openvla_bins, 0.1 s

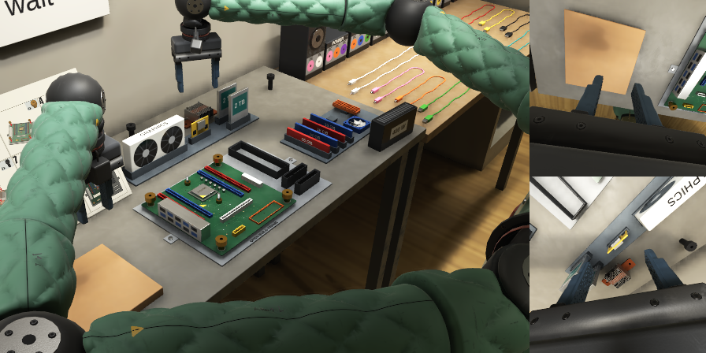R -163 -224 1461, -3 82 57, -94 17 -29, 74. L -295 56 1037, -3 82 57, 65 -42 64, 42. Camera 823, 3 -82 -57

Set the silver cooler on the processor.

126 121 145 128 112 117 173 128 128 128 128 128 128 98
